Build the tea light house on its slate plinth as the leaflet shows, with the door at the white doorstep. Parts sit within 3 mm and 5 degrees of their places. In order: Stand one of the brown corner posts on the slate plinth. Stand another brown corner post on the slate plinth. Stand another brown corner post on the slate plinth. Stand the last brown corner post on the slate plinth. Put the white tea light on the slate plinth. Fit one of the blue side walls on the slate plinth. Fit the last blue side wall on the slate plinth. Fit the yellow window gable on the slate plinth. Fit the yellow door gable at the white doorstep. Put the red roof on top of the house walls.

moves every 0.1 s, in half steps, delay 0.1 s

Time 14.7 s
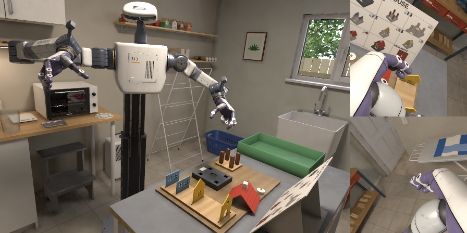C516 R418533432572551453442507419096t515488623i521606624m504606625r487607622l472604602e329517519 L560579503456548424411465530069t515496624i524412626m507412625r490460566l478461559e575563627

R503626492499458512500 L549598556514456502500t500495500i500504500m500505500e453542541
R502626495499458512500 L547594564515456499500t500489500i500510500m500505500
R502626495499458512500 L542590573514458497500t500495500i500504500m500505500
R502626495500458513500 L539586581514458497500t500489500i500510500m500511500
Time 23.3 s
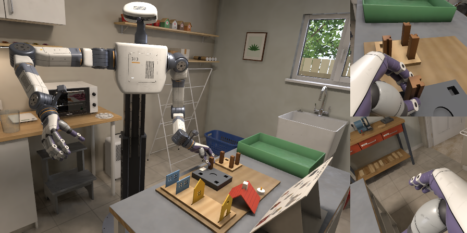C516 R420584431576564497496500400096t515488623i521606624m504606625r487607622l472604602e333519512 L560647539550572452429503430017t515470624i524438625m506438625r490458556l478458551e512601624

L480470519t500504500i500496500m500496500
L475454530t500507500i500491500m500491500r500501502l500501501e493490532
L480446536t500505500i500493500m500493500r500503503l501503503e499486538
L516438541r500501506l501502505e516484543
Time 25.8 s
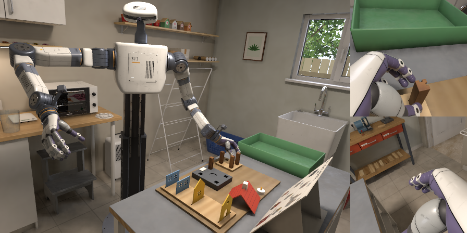C516 R420583431576564497496500400096t515488623i521606624m504606625r487607622l472604602e333519512 L603648567550572451430500429030t515476624i524431625m506430625r490460566l478461559e531589644

L510516488t500496500i500502500m500502500r500500499
Lt500502500i500499500m500499500r500500501
Lt500501500i500501500m500501500
Lt500496500i500505500m500505500
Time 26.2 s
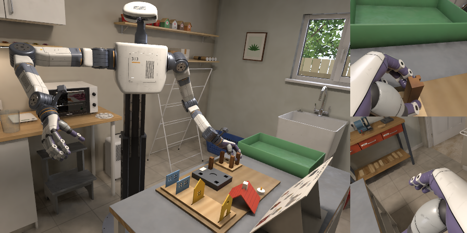C516 R420584431576564497496500400096t515488623i521606624m504606625r487607622l472604602e333519512 L604650565550572452430500429029t515475624i524432625m506431625r490460566l478461559e532590642

Lt500496500i500504500m500505500
Lt500496500i500505500m500505500
Lt500496500i500505500m500505500
Li500505500m500505500
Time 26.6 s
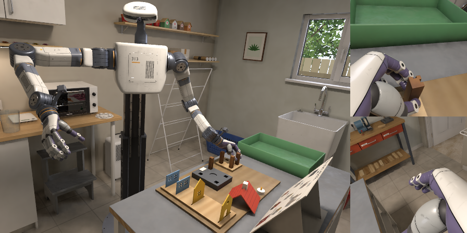C516 R420584431576564497496500400096t515488623i521606624m504606625r487607622l472604602e333519512 L604650565550572452430500429018t515471624i524438626m506437625r490460567l478461559e532590642

Lt500499500i500501500m500501500r500500499
Lt500494498i499502499m500502499r500500498l501500499
Lt501490497i499503498m500503498r500500497l501500497
Lr500500497
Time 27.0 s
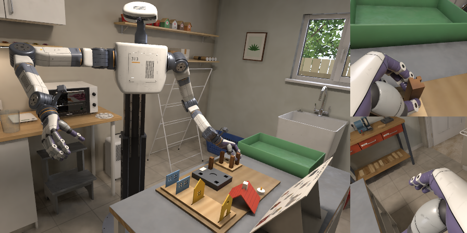C516 R420584431576564497496500400096t515488623i521606624m504606625r487607622l472604602e333519512 L604650565550572452430500429016t515470624i523438625m507438626r490460565l479461558e532590642

Li500505499m499505498r500500497l501500497
L500500500r500500497
Lr500500497l501499498
Lr500500497l500500498
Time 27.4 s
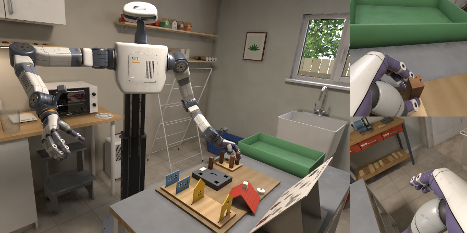C516 R420584431576564497496500400096t515488623i521606624m504606625r487607622l472604602e333519512 L604650565550572452430500429016t515469624i524439626m506438625r490460560l479460555e532590642

hold
L500488500r500499497l500500498
L500466500e511490513
L492438493e511486519
L476414483r499499499l500499499e508488516
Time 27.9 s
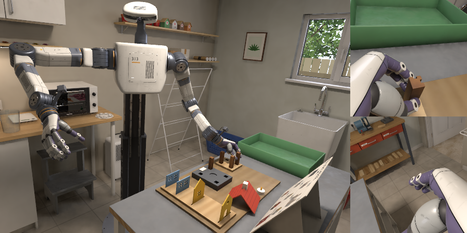C516 R420584431576564497496500400096t515488623i521606624m504606625r487607622l472604602e333519512 L604646565550572451430500429016t515470624i524439626m506438625r490459557l479460552e533589644

L457402472e499496507
L447398464e496504495
L436404455t500491498r500499499l500499499e493514481
L427414446e490524465
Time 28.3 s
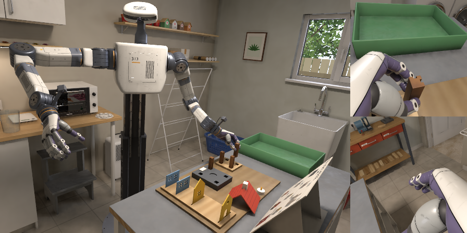C516 R420583431576564497496500400096t515488623i521606624m504606625r487607622l472604602e333519512 L596628560549572452430500429016t515470624i524439626m506439625r490459557l478459552e533589644

L415432439e483532451
L408452434e474538437
L399474429e466542430
L398488427e438546423
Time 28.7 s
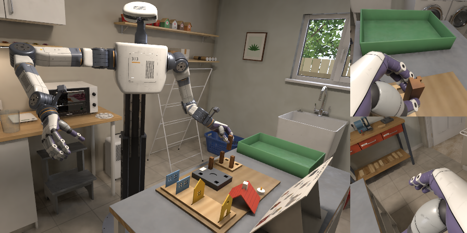C516 R420583431576565497496500400096t515488623i521606624m504606625r487607622l472604602e333519512 L581616549549572452430500429016t515470624i524439626m506438625r490458556l478459551e528595633

L395504426e419542424
L398520427e432532428
L402538432e450522438
L412558438e459516447
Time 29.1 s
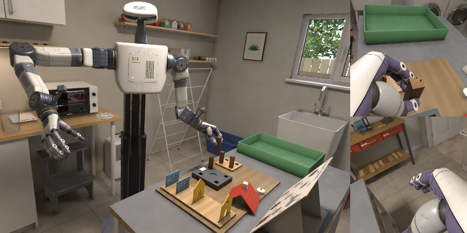C516 R420584431576564497496500400096t515488623i521606624m504606625r487607622l472604602e333519512 L561617535550572452430500429016t515470624i524439626m506438625r490458556l478459551e516602619

L420576445e454512456
L430586452498502501500e457508461
L448582465e466504472
L471574481e481502483
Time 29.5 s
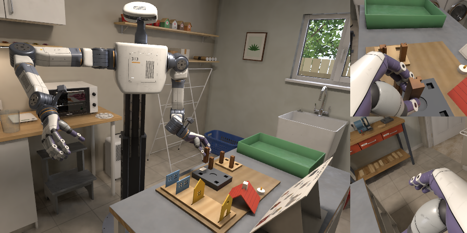C516 R420584431576564497496500400096t515488623i521606624m504606625r487607622l472604602e333519512 L547631525550572451430500429016t515470624i524439626m506438625r490458556l478459551e508604611

L488554493e492500493
L497530499
hold
hold
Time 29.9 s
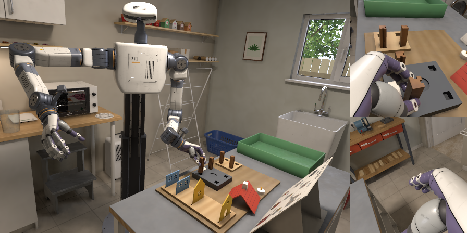C516 R420584431576564497496500400096t515488623i521606624m504606625r487607622l472604602e333519512 L544640523549572451429500429016t515470624i524439626m506438625r490458556l478459551e507604610

hold
hold
L503502501498498501500
L504504503498496501500
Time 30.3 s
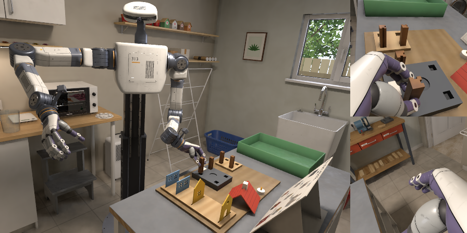C516 R420584431576564497496500400096t515488623i521606624m504606625r487607622l472604602e333519512 L544640523549572451429500429016t515470624i524439626m506438625r490458556l478459551e507604610

L504506503t502491498m500504499r500499500
L501510502
L500512500
L497512499i499505498
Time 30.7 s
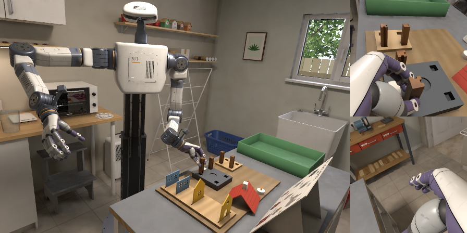C516 R420584431576564497496500400096t515488623i521606624m504606625r487607622l472604602e333519512 L545642524550572451431499428016t516470624i524439626m506438626r490457556l478459551e507604610

L499512498
L500512500
L500514500
L500512500498500501500
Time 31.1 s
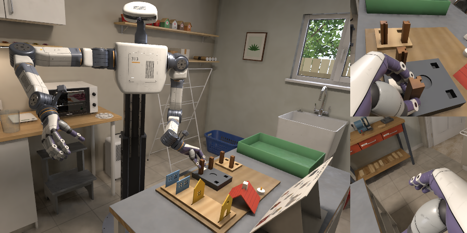C516 R420584431576564497496500400096t515488623i521606624m504606625r487607622l472604602e333519512 L545644523550572451431499428016t516470624i524439625m506439626r490457556l478459551e507604610

L500512500
L500512500
hold
hold
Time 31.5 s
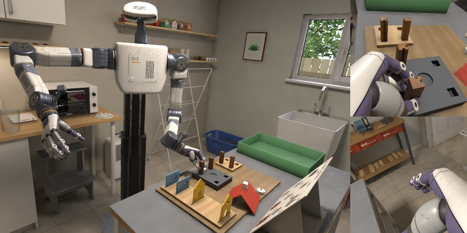C516 R420584431576564497496500400096t515488623i521606624m504606625r487607622l472604602e333519512 L545646523550571451431498428016t516470624i524439625m506439626r490457556l478459551e507604610

hold
Lt500493498i499504499
L499496503t500498500i500501500m500501500
L492482511t500501500i500499500m500499500
L481468520t500503500i500497500m500497500
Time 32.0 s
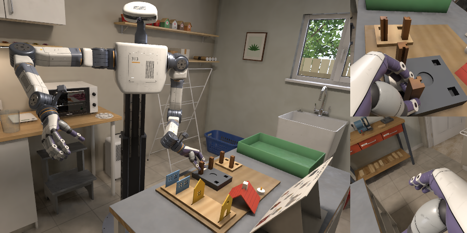C516 R420584431576564497496500400096t515488623i521606624m504606625r487607622l472604602e333519512 L544646524549571451431498428017t515471625i524438625m506438626r490457556l478459551e506604610

L475456535t500505500i500495500m500495500
L480450545502500499500t500507500i500493500m500492500r500501502l500500503e499494543
L513448558503500501500t500504500r500502506l500501503e518492556
L551454569505500502500r500501504l501502505e536488565
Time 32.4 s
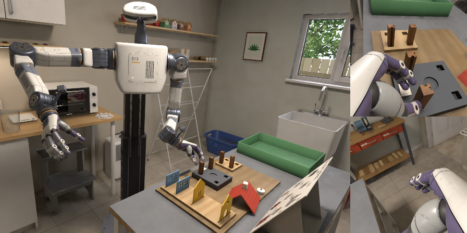C516 R420584431576564497496500400096t515488623i521606624m504606625r487607622l472604602e333519512 L541638530549572451431499428030t515477625i524432625m506431626r490458558l478459552e506603618

L578468578507500505500l500501503e545480574
L584480582507500505500i500499500r500500502e548474577
L582490582507500505500l500500502e531470578
L583496584506500504500r500500502e513470578
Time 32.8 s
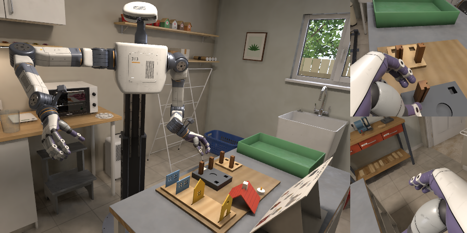C516 R420583431576564497496500400096t515488623i521606624m504606625r487607622l472604602e333519512 L554632545547575454430499428033t515477625i524430625m506429626r490459562l478460556e514598632

L583502584506500504500r500500502e514466575
L583510584506500504500t500501500i500498500m500499500r500500502l501500502e528462571
L579524580506498504500r500500502e536460560
L570540571506498504500e531466550
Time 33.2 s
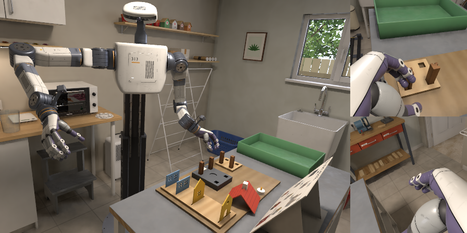C516 R420584431576564497496500400096t515488623i521606624m504606625r487607622l472604602e333519512 L569633561544578456430500428034t515478625i524429625m506428626r490459564l479460559e518591646

L548554548504500503500t500501500m500499499r500501501
L526556525
L506540508l500501500
hold
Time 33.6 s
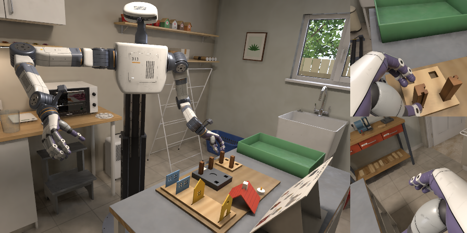C516 R420583431576564497496500400096t515488623i521606624m504606625r487607622l472604602e333519512 L577643569543580458430500428036t515478625i524428625m506427625r490460566l479460559e520589649

hold
hold
hold
L509514491
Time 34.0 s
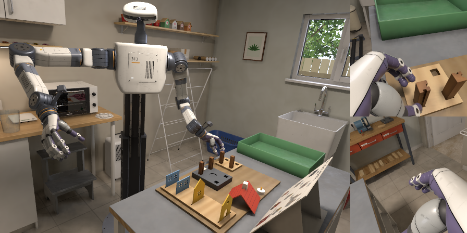C516 R420584431576564497496500400096t515488623i521606624m504606625r487607622l472604602e333519512 L577644569543580458430500428036t515479625i524428625m506427625r490460566l479461559e520589649

L515526484t500496500i500504500m500504500
L517532481
L515528486t500498500i500501500m500499500e512510479
L511518490t500494499i499502500m500501500r500500499
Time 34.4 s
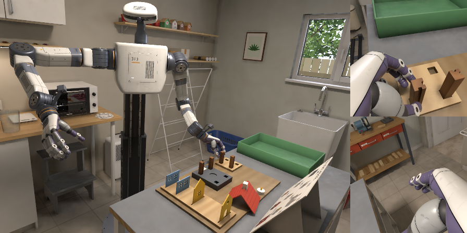C516 R420584431576564497496500400096t515488623i521606624m504606625r487607622l472604602e333519512 L580648566543580458430500428029t515475625i524431625m506431625r490460566l479461559e521591645

Lt500499500i499500500m500499500r500500501
Lt500496499i500502500m500503500r499500500
Lt500497500i500505500m500504500r500500501
Lt500496500m500504500
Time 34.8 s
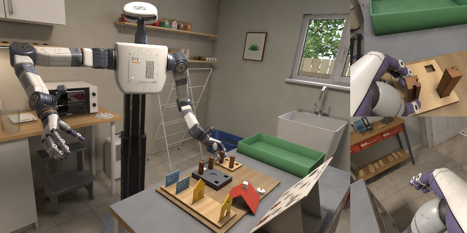C516 R420583431576564497496500400096t515488623i521606624m504606625r487607622l472604602e333519512 L581650566543580458430500428025t515472624i523432625m506431625r490460566l479461559e522592645

Li500505500m500504500
Lt500497500i500505500m500504500
Lt500502500i500501500m500504500
Lm500505500
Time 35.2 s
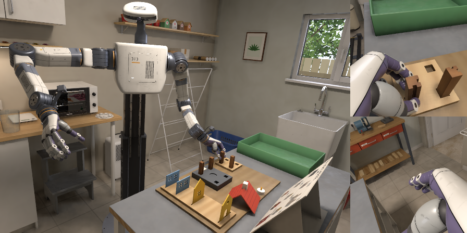C516 R420584431576564497496500400096t515488623i521606624m504606625r487607622l472604602e333519512 L581650566543580458430500428018t515470624i524438626m506436625r490460566l479461559e522592645

Lt500497499i500503499m500500499
Lt501490498i500505499m500500499r500500498l500499499
Lt501489498i500505499m500501499r500500497l501500497
Lm500503499r500500497l501499497
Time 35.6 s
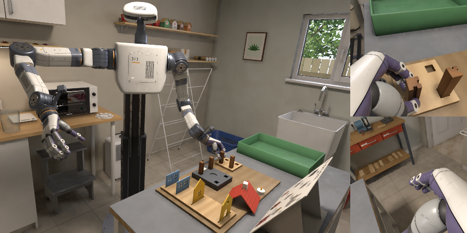C516 R420584431576564497496500400096t515488623i521606624m504606625r487607622l472604602e333519512 L581650566543580458430500428016t515469624i524438626m506437625r490460565l479461559e522592645

L500488500t501492498i499506498r500500497
L500466500r500500497l501500498
L499452494500506500500r500500497l500500498
L500454482500520500500e527482518
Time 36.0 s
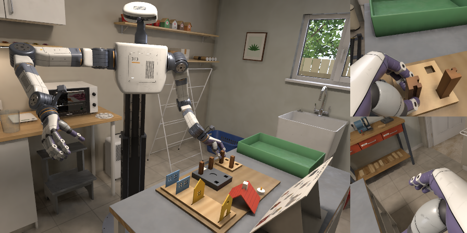C516 R420584431576564497496500400096t515488623i521606624m504606625r487607622l472604602e333519512 L580646566543580458430500428016t515468624i524439625m506437625r490460561l479461555e522591646

L501468470500532500500r500500497l500500498e542476522
L502484463500540500500e550472520
L502492459500542500500r500499498l500499498e550472516
L500496460500542500500e551470513
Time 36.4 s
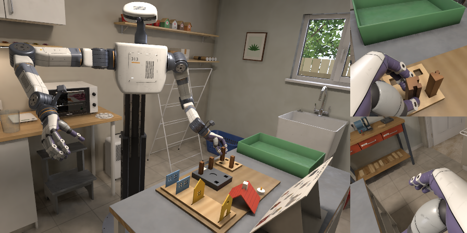C516 R420583431576564497496500400096t515488623i521606624m504606625r487607622l472604602e333519512 L580641560534580450417500444016t515469624i524439625m506437625r491460558l479460553e530586649

L500496460500544500500
L500496460500544500500r499499499l500499499
L502494459500544500500
L502496459500542500500
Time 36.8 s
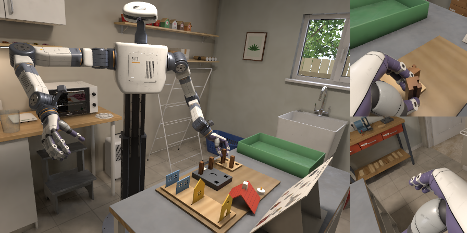C516 R420584431576564497496500400096t515488623i521606624m504606625r487607622l472604602e333519512 L580640552519580443405500469016t515469624i524439625m506437625r490459557l478459551e540581651

L502496459498542501500r500499499e564462495
L502496459498542501500e567460492
L504494458500544500500e567458487
L503494456500544500500e565462482
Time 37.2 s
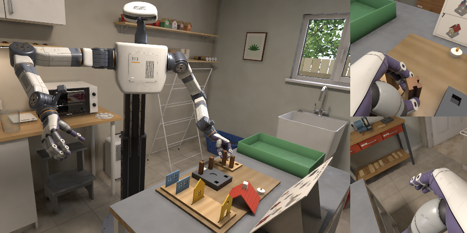C516 R420584431576564497496500400096t515488623i521606624m504606625r487607622l472604602e333519512 L580639544503580440400500496016t515469624i524439625m506437625r490458556l478459551e551574650

L503496456500544500500
L501496457501542502500
L502496459501542502500
L501494457500542500500
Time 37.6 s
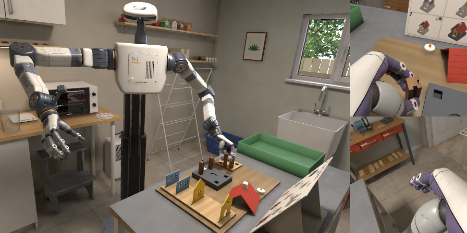C516 R420583431576564497496500400096t515488623i521606624m504606625r487607622l472604602e333519512 L579639536486580442403500524016t515469624i524439625m506437625r490458556l478459551e563567645

L501496457498542501500
L502494454498542501500
L502496454500544500500
L502496454500544500500
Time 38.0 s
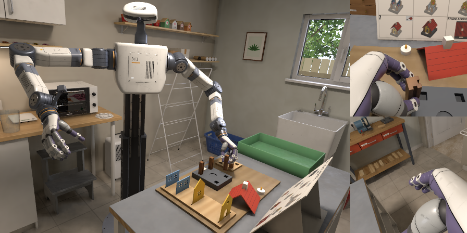C516 R420583431576564497496500400096t515488623i521606624m504606625r487607622l472604602e333519512 L579638528470580447413500549016t515469624i524439625m506437625r490458556l478459551e573560636

L503504461500540500500
L502516468500532500500
L501520479500520500500
L499512489500510500500
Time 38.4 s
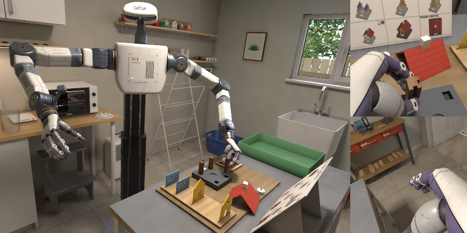C516 R420584431576565497496500400096t515488623i521606624m504606625r487607622l472604602e333519512 L579640521458580456427500569016t515469624i524439625m506437625r490458556l478459551e580555626

hold
L498500501
hold
Lt502492498r500499499
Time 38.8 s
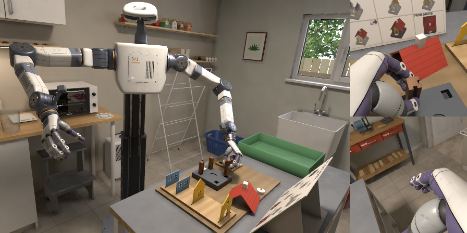C516 R420584431576564497496500400096t515488623i521606624m504606625r487607622l472604602e333519512 L579640520457580457429500571016t515469624i524439625m506437625r490458556l478459551e580555625

L502502499504496503500
L502504499504492505500
L502506499
L498510501
